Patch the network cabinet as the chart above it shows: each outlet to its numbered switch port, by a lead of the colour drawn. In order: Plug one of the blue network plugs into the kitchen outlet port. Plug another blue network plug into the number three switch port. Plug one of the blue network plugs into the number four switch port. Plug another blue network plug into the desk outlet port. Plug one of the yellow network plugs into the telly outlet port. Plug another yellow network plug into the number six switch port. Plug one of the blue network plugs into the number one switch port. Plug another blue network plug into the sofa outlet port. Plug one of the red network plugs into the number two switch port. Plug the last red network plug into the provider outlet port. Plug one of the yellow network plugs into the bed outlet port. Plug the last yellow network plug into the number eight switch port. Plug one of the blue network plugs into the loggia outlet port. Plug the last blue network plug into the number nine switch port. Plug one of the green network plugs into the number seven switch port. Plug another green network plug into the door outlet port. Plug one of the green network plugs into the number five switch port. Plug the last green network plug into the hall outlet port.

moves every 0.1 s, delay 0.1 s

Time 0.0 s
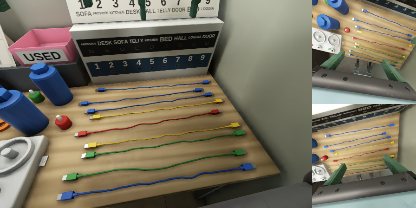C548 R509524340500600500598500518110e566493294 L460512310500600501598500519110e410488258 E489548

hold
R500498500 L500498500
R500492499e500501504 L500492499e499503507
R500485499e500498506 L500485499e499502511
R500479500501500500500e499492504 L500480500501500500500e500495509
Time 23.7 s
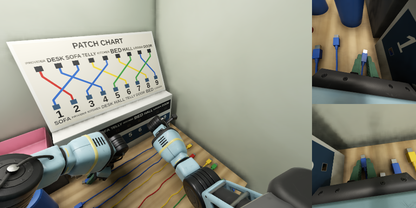C534 R528650390548574547570500428015e537610296 L428648322437574477466500594015e430567277 E478534

R500498500 L500498499
R502489497500499500500 L502489498500501500500
R504478494500497500500 L504478496500502500500
R505468492500496500500 L506468494500503500500
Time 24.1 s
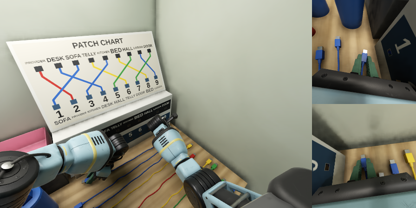C534 R528646389547575547571500429015e538610295 L429644321437574478467500594015e429565277 E478534

R505463490500495500500 L508463493500504500500
R506462487500493500500e513509494 L512462491500507500500
R506464483500490499500 L516464489499509500500
R505468480500486499500 L519468487499511500500
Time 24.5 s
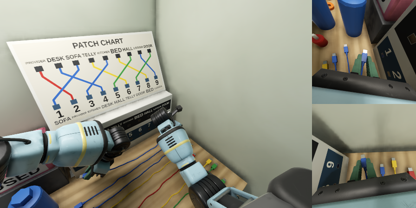C534 R531630384542575552577501436015e542614292 L434629317435575484476499597015e423552277 E478534

R504472478500484500500 L521472486499513500500
R503477477500484500500 L522476485500515500500
R502480477500483499500 L522479486500515500500
R502481478500483499500 L522481486500514500500
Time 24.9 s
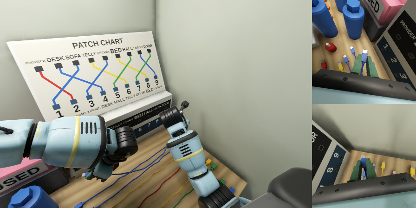C534 R532619374529574560590501456015e549620287 L443617311433574498496499600015e422540277 E478534

R502482478500483500500 L522482486499514500500
R502483478500484500500 L521483486499514500500
R501484479500484500500 L520484487500513500500
R501486483500487500500 L517486490500511500500
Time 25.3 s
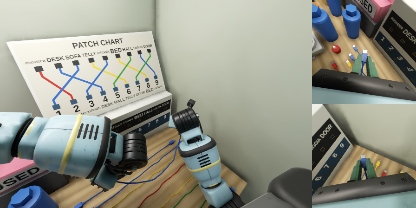C534 R532611364513574566598500481015e556623282 L452609305434574512518500598015e424533276 E478534

R501490487500490500500 L513490492500509500500
R501495494 L507495496
R500498499
hold
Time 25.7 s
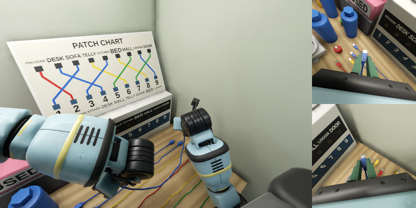C534 R533607360504574567600501493015e559624281 L457606302436574519528500596015e425529275 E478534

hold
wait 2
R500500502 L500500502 B499501500
R501500504 L500500504 B496502500
R501500506 L500500506 B494503500
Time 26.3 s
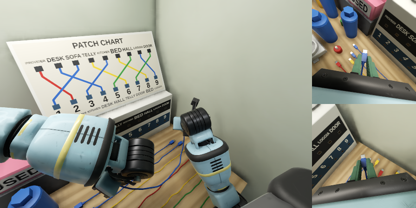C534 R533607360505574567600501492015e559624281 L456606303436574519528500596015e425529275 E478534

R501499508 L501500508 B492504500
R500499511 L501500511 B490505500
R500500513 L501500513 B488505500
R501500513 L501499514 B488506499
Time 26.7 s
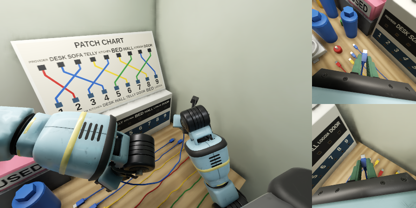C534 R533607364505574567600501492015e559623283 L457606306436574518528500596015e426530276 E478534

R502499514500499500500 L501499514 B487507499
R501500515 L501500515 B487507500
R500500514 L501501514 B487506500
R501499514 L501500513 B488506500
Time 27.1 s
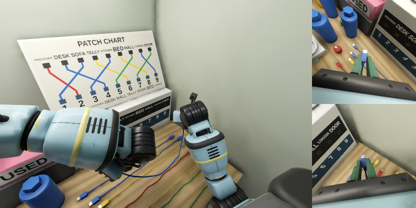C534 R534607370504574567600501493015e559621287 L457606313436574519528500596015e428531276 E478534

R502500513 L501500512 B489506500
R501500511e503496507 L501500511 B490505500
R500500508 L500501509 B492504500
R500500506 L501500506 B494502500
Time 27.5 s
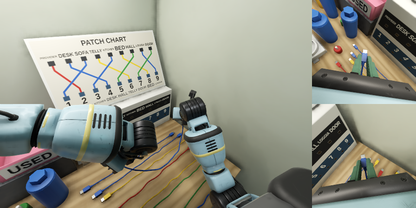C534 R534607376504574567600501493015e559619290 L458606318436574519528500596015e430532277 E478534

R500500504 L501500504 B497501500
hold
hold
hold
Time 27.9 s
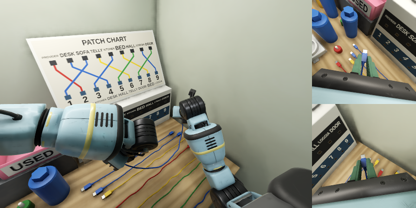C534 R534607377504574567600501493015e559618291 L458606320436574519528500596015e431532277 E478534

hold
hold
R493499499500495500500 L500499507500505500500
R485499498500490500500 L501499516500510500500
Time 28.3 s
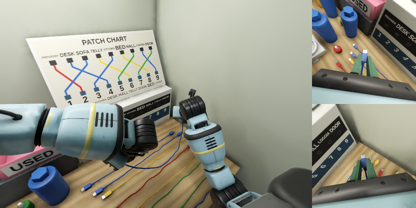C534 R534607377504574567600501493015e559618291 L458606320436574519528500596015e431532277 E478534

R478498498500485500500 L501498523500514500500
R474497497500482500500 L502498527500517500500
R473497497500481500500 L501497528500518500500
R472497497500481500500 L501498528500518499500
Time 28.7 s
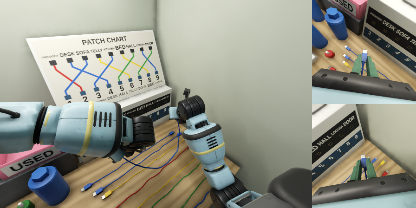C534 R525606376490574566599500514015e559618291 L458605329440574531546500589015e431531277 E478534

R472497497500481500500 L501500529501518499500
R472498497500481500500 L500503530501518500500
R473498498501481500500 L499511530500518500500
R475497499501482500500 L498520529500516499500
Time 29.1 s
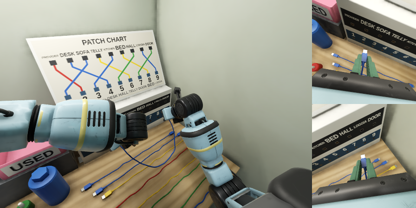C534 R513605375472574561591500541015e558616293 L459605341451574546568500573015e428532277 E478534

R482498502500487500500 L494531524500510500500
R490499504500492500500 L492538518500504500500
R495500504500495500500 L492540513
R497500504500497500500 L492537510
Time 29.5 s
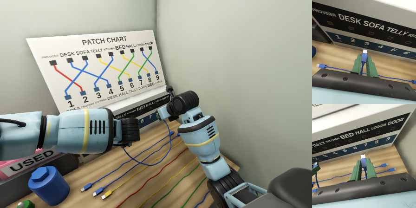C534 R505604376461574554581500559015e558614296 L457617352458574552579501562015e428541278 E478534

L492531509
R499500501 L493524508
L496513505e500514500
hold
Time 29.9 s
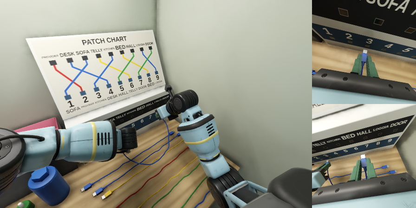C534 R504604377459574553579500561015e557613297 L453630356459574553579500562015e430551279 E478534

L500500500
hold
L500501500500501500500
hold
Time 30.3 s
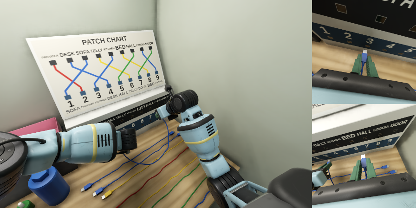C534 R504604377459574553579500561015e557613297 L453631357459574553579500562015e429553279 E478534

hold
hold
L501499502500499499500
L501499505501499499500
L500500505
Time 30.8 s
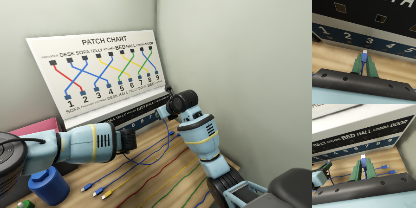C534 R504604377459574553579500561015e557613297 L453631357459574553579500561015e429553279 E478534

L497500505
L495500506
L494500507
L495500508
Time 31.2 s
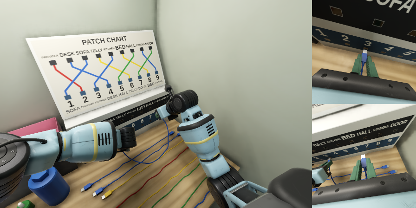C534 R504604377459574553579500561015e557613297 L452631360459574553579499562015e430554279 E478534

L495500507
L495500505
hold
hold
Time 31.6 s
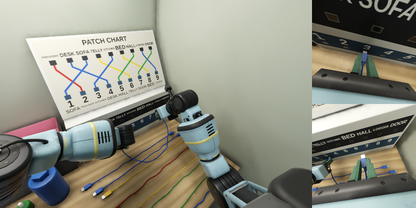C534 R504604377459574553579500561015e557613297 L450631362460574553579499561015e430555279 E478534

hold
L495500505
L493501508
L492501509
L491501510
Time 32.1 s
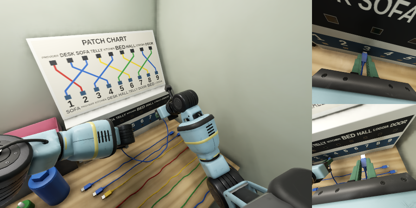C534 R504604377459574553579500561015e557613298 L450631362460575553579499561015e431555279 E478534

hold
L495501506
L498500501
L502499496
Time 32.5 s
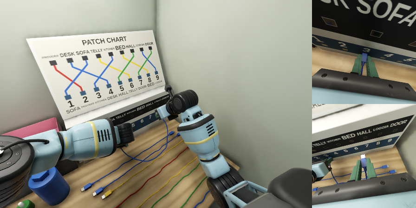C534 R504604377459574553579500561015e557613298 L449631364460575553579499562015e431556279 E478534

hold
L502499496
L500499499
L499500501
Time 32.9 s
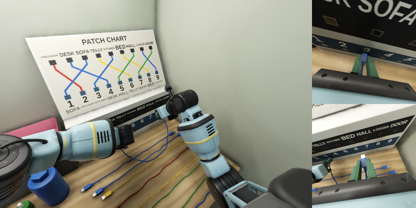C534 R504604377459574553579500561015e557613297 L450631362460574554579499561015e430555278 E478534

L498500502
hold
hold
L498500501500500500510
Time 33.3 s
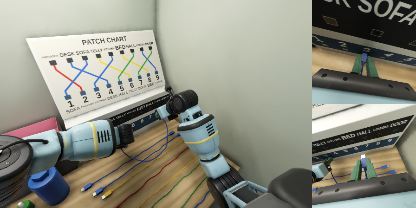C534 R504604377459574553579500561015e557613297 L450631363460574553579499561015e430555279 E478534

hold
hold
L501500500
L503495497
